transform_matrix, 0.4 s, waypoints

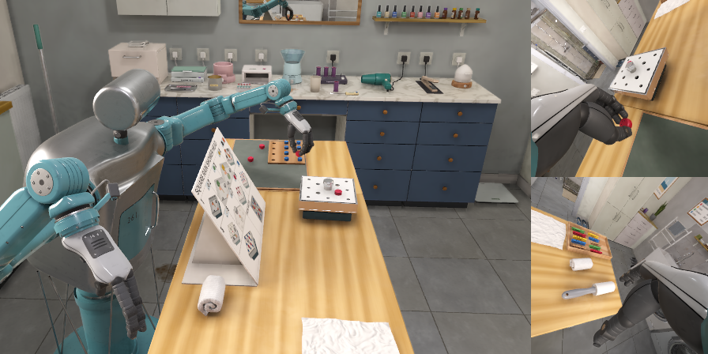R 465 -552 1072, 0 0 -100, 87 -50 0, 96, tips 15 -12 123, 21 106 124, 4 106 125. L 565 430 958, 0 0 -100, -93 37 0, 15, tips 15 -32 125, 24 -62 125, 6 -62 126. Base. Camera 836 -1047 1588, -23 87 -44, 97 26 1
right matrix: 0.501 0.865 0.000 0.465 0.865 -0.501 -0.002 -0.552 -0.001 0.001 -1.000 1.072; gripper: 0.096; thumb: 0.015 -0.012 0.123; index: 0.021 0.106 0.124; middle: 0.004 0.106 0.125
left matrix: -0.374 -0.928 -0.002 0.565 -0.928 0.374 -0.001 0.430 0.002 0.002 -1.000 0.958; gripper: 0.015; thumb: 0.015 -0.032 0.125; index: 0.024 -0.062 0.125; middle: 0.006 -0.062 0.126
base: 0.000 0.000 0.000

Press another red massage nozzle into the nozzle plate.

right matrix: 0.501 0.865 0.000 0.465 0.865 -0.501 -0.001 -0.553 -0.001 0.000 -1.000 1.072
left matrix: 0.010 -1.000 0.004 0.692 -1.000 -0.010 0.002 0.330 -0.002 -0.004 -1.000 0.973; gripper: 0.001; thumb: 0.016 -0.044 0.121; index: 0.023 -0.058 0.124; middle: 0.006 -0.057 0.124
